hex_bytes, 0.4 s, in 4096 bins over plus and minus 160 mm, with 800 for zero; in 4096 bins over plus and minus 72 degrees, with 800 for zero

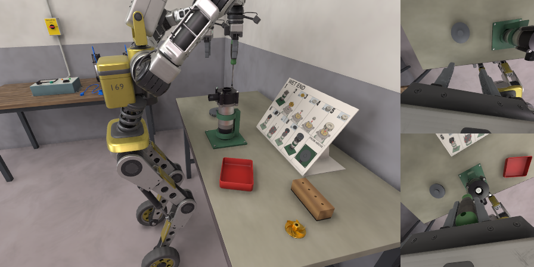R 143 167 991, 0 100 -1, -2 -1 -100, 33. L 36 197 1194, 0 100 0, -14 0 -99, 58. Base. Camera 565, -1 49 87, 100 2 0

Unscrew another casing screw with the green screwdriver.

7F87ED7FE7FD805277CB3800800800800800800784800800800
